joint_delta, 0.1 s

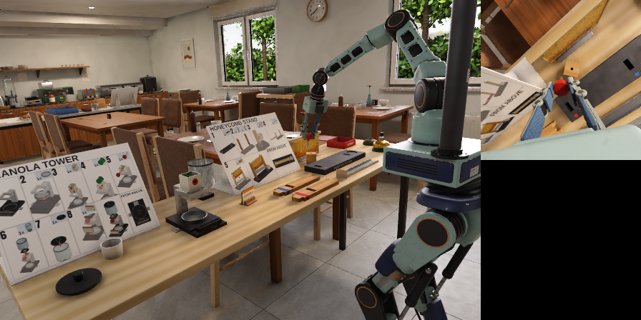R joints 40 47 50 96 125 -43 -131, 632 -55 156, 29 -2 -96, -26 -96 -6, 33. Torso joints 371. Base. Camera -509 1102 490, 80 -53 -26, -57 -82 -6

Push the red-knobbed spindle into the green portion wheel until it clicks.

R461409455631438624631485 B500500500
